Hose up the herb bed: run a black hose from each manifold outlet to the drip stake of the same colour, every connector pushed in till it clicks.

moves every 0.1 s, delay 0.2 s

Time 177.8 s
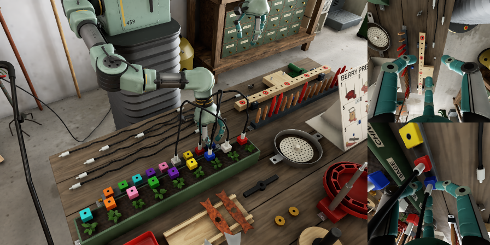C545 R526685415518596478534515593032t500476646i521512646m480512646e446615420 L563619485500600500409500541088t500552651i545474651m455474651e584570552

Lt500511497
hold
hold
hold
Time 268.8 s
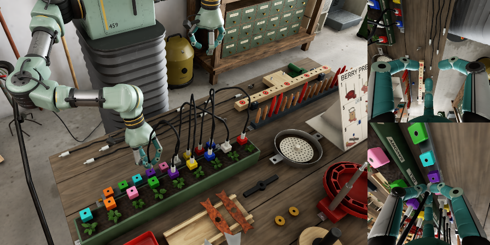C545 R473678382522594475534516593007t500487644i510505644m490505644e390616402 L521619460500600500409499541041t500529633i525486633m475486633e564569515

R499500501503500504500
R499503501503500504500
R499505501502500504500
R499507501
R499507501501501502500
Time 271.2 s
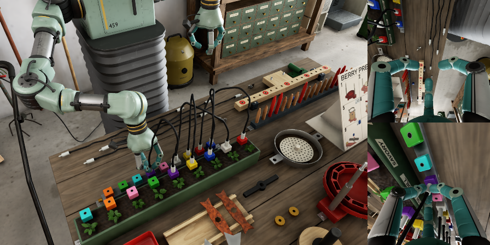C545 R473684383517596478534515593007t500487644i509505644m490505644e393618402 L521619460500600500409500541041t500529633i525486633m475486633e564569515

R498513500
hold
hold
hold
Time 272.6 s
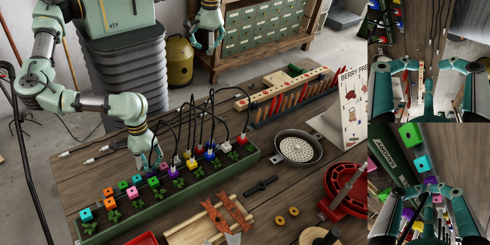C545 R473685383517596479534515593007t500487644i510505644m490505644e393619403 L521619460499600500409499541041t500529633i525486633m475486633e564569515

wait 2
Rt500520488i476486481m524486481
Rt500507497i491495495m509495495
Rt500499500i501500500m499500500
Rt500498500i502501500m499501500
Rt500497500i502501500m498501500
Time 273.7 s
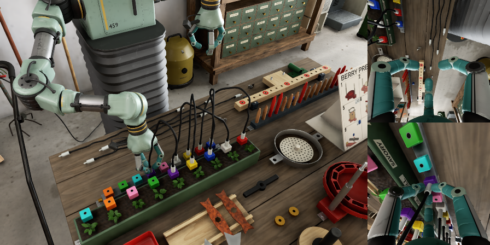C545 R473685383517596479534515593016t500482645i513508645m486507645e393619403 L521619460499600500409499541041t500529633i525486633m475486633e564569515

Rt500498501m497502501
Ri502501501
hold
Rt500499500
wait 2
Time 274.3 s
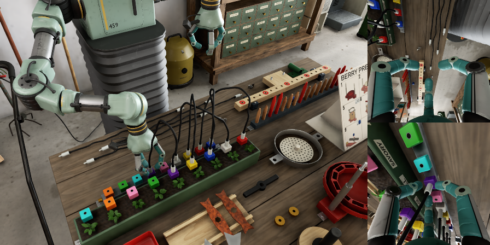C545 R473685383517596479534515593032t500476647i521512647m480512646e393619403 L521619460499600500409499541041t500529633i525486633m475486633e564569515

R499495501
R499490502
R497484503
R496479505t500498500i502502500m497502500
R492477509
R488475514i502501500
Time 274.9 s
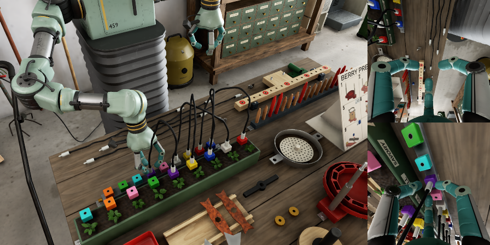C545 R472681383517596479534515593033t500475647i521512647m479512646e392617402 L521619460499600500409499541041t500529633i525486633m475486633e564569515

R483475519
R480475523 L498499501t500494500i496502500m504502500
R479475525 L494503498500503500500t500493500i496503500
R478475526 L487508495500506500500i496503500m504502500
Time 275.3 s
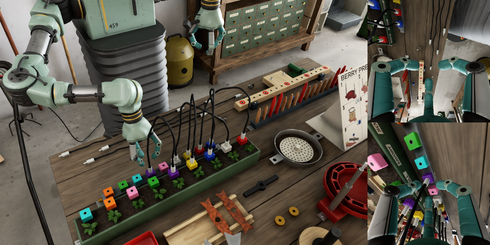C545 R469675387517596478534515593037t500474647i523513647m477513646e389613401 L521619460499600500409499541041t500529633i525486633m475486633e564569515

R477474527 L476517488500513500500t500496500i496503500m504502500e492512473
R476472527 L465525481500518500500i495502500m504502500e487517461
R475471528 L457531477500523500500t500497500m504502500
R475470528 L452535474500525500500t500500499i498501499m502501499
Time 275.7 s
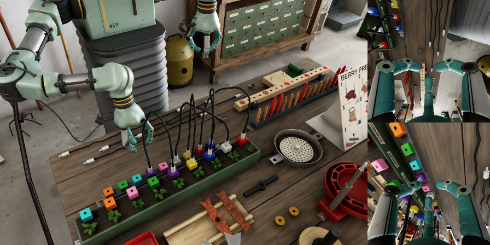C545 R462667395517596478534515593037t500474647i523513647m477513646e383609400 L517622458499600500412499548028t500522633i519489633m480488633e563570512

R474469527500499500500 L451536474499525500500t500497498i495503497m505503497
R473469525500498500500 L451536474499525500500t500500499i498501499m501501499
R471468517500494501500 L452536475499525500500t500497499i496503498m504503498
R469468509501491501500 L452536475500526500500t500500501i502499502m499499502
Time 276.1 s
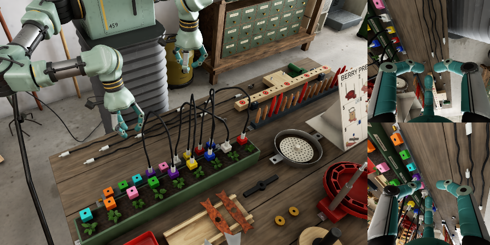C545 R454658403517596478534515593037t500474647i523513647m477513646e377604400 L503633449500600501428499569020t500519632i515491631m484491631e557576497

R467467501501488502500 L453537475500525500500
R466467497501486502500 L456538476500523500500
R466467496501485502500 L466543482499518500500
R466466496500485502500 L477548489499512501500m499500500e482536481
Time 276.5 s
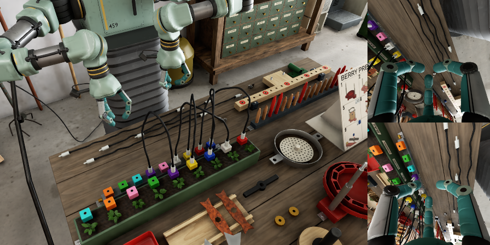C545 R443647406518596481523515596037t500474647i523513647m477513646e364596401 L486646440500600501452499587021t500519632i516491633m484490632e544583480

R466466496500485502500 L489554496499507501500e490541490
R466466496500486502500 L496558500e495544496
R466467496501486502500 L499560501e496544499
R467467495501486501500 L500559502
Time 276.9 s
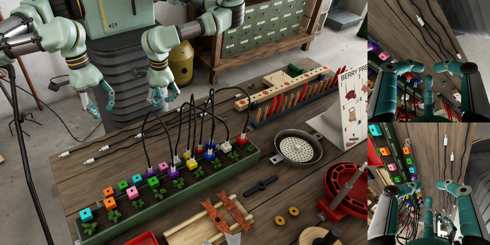C545 R434638404519597484509515598037t500474647i523513647m477513646e355591404 L480660437500600501461499592021t500519632i516491633m484490633e539591475

R471471496500487501500 L500550501
R477477497500490501500 L501540502
R486485499 L501524501
R494492500500497501500 L501512502
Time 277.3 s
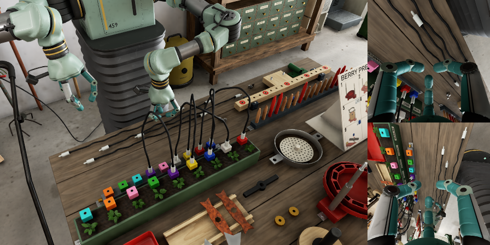C545 R423628402520597487493515599037t500474647i523513647m477513646e342585410 L480680437500600500462499592021t500519633i516491633m483490633e538606475

hold
hold
hold
hold
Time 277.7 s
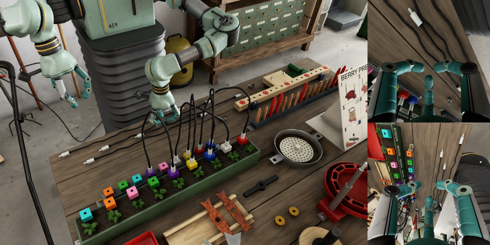C545 R421627402520597488490514598037t500474647i523513647m477513646e341585411 L480683437499600500462500592021t500519633i516491633m483490633e537608475

hold
hold
R501498502 L501498501
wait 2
R501499502500498500500 L499503500
R501499502500496500500 L495509498
R501499502500492501500 L490518496
R500499501500489501500 L485525493500499499500
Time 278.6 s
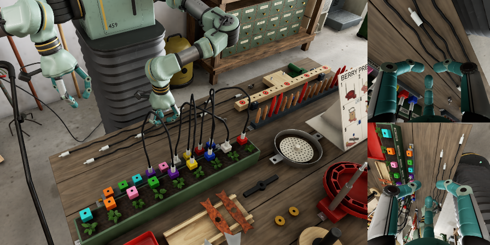C545 R422627402520597488489514598037t500474647i523513647m477513646e341585411 L480684436499600500462500592021t500519633i516491633m483490633e537609475

R500498501500487502500 L483529492
R500498501500487501500 L484530492
R501498501500487501500 L488526494
R501498502500488501500 L493523497
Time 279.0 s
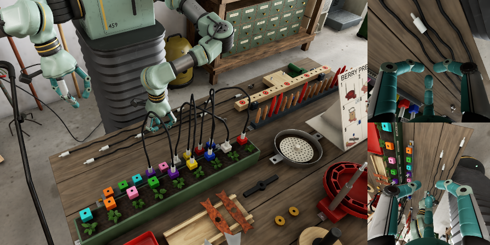C545 R421627402520598490478514597037t500474647i523513647m477513646e341584411 L476691434500600501461499592021t500519633i516491633m483490633e533613473

R501498501500491501500 L497519500
R501498502500494501500 L499517501
L500513501
R500499502 L500510501e497511502
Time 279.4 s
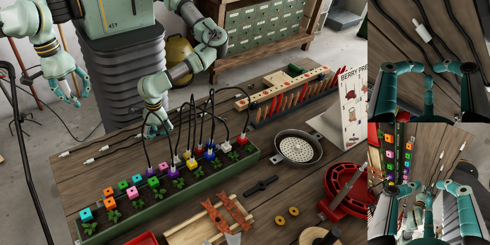C545 R422626402520598493466513593037t500474647i523513647m477513646e342584411 L473699433500600501461500592021t500519633i516491633m483490633e528619471

hold
hold
hold
Lt500496500i497502500m503502500
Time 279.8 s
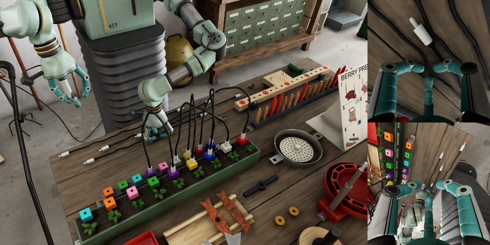C545 R422627402519598493465513593037t500474647i523513647m477513646e342584411 L473702433500600500461500592021t500519632i516491632m483490632e528621472

Lt500495500i496503500m504502500
Lm504502500
Lt500496500i496502500m504502500
Lt500496500i496502500m504502500
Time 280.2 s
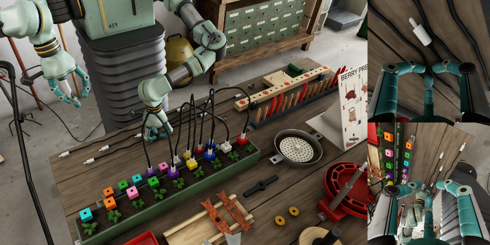C545 R421627402519598493465513593037t500474647i523513647m477513646e342584411 L473702433500600501461500592015t500516632i513492632m486492632e528621472

Lt500496500i496502500m504502500
Lt500496500i496502500m504502500
Lt500501500i496502500m504503500
L501502500t500501500i496503500m504503500
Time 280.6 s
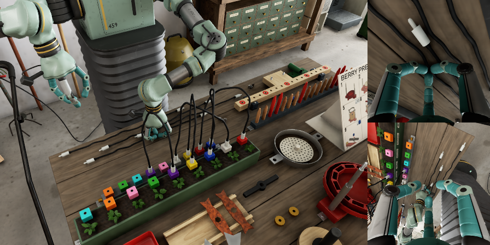C545 R421627402519598493465513593037t500474647i523513647m477513646e342584411 L473702433500600501461499592007t500513633i509494633m491494633e528621472

Li495503500m505503500
Li495502500m505502500
Li495502500m505502500
Li494502499m505503499
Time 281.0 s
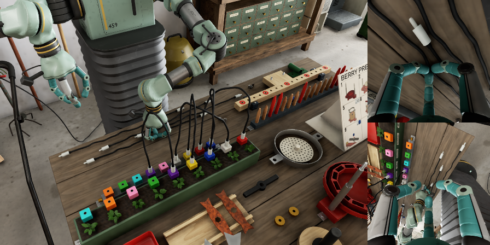C545 R422627402519598493465513593037t500474647i523513647m477513646e342584411 L473701433500600500461500592003t500515633i507497633m494497633e527621472

Li495503499m506503499
Lt500497498i497501497m504502497
Lt500493496i493503494m507503494
L500503503t500491495i490505492m511505492
Lt500491495i489505492m511506492
